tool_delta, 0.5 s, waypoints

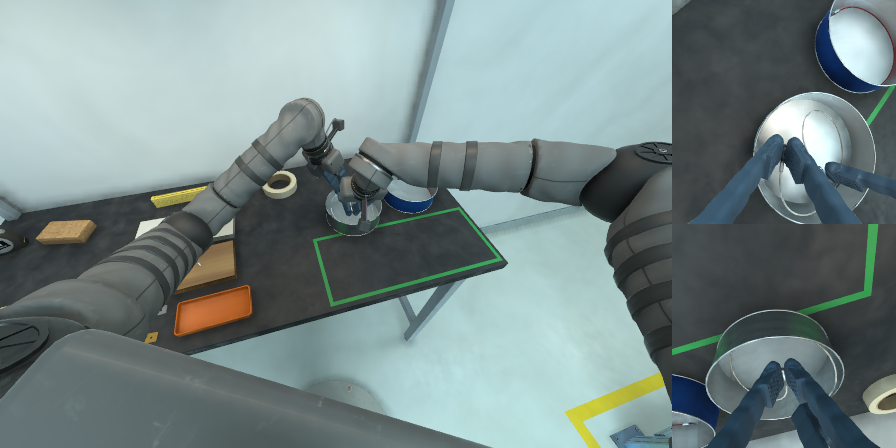R 45 503 469, -11 91 40, -99 -5 -15, 3. L 16 489 535, 34 92 17, 71 -14 -69, 3. Camera 562, 0 77 64, 100 0 0

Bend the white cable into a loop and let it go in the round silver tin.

R518497529499509496497 L487502527500500500512
